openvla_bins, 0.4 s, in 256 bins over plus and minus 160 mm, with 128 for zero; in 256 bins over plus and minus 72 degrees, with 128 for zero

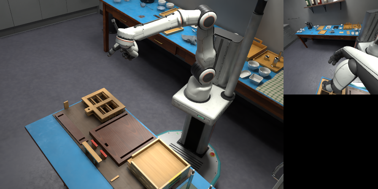R -141 -240 1564, -59 31 74, 71 -22 66, 78, tips 21 15 177, 34 113 178, 9 117 178, -14 57 94, -30 55 85. Base. Camera 1255, 7 -76 -65

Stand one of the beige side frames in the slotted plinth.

95 196 146 118 138 113 88 128 138 128 128 121 128 128 115 128 128 128 128 128 128 128 128 128 128
